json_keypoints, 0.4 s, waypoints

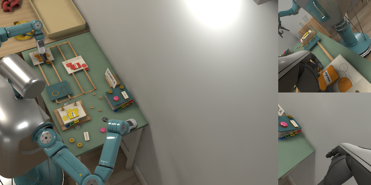R 468 -413 175, 0 0 -100, 100 -9 0, 72, tips 15 -12 123, 16 106 124, 6 44 74. L 482 393 20, 0 0 -100, 31 95 0, 33, tips 16 -14 109, 16 -80 110, 6 -43 74. Base. Camera -159 -864 1665, 47 33 -82, 70 -70 12
{"right": {"points": [467.1, -413.2, 294.8, 421.8, -409.0, 174.6, 513.3, -416.9, 174.9], "thumb": [15.1, -12.3, 123.0], "index": [15.5, 105.5, 123.8], "middle": [6.1, 43.6, 74.3]}, "left": {"points": [482.5, 392.8, 139.8, 490.7, 418.1, 19.8, 474.2, 367.7, 19.7], "thumb": [15.6, -13.7, 108.9], "index": [15.8, -80.0, 109.7], "middle": [6.4, -43.4, 74.5]}, "base": [0.0, 0.0, 0.000]}

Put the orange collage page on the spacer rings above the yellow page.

{"right": {"points": [467.1, -413.3, 295.0, 422.0, -409.0, 174.8, 513.1, -416.9, 175.1], "thumb": [15.0, -12.0, 123.1], "index": [15.7, 105.6, 124.2], "middle": [6.2, 43.6, 74.1]}, "left": {"points": [482.5, 393.1, 129.1, 490.6, 417.6, 9.1, 474.7, 369.0, 9.0], "thumb": [16.1, -16.2, 107.8], "index": [16.3, -77.6, 108.5], "middle": [5.7, -43.5, 74.2]}, "base": [0.0, -0.1, 0.000]}
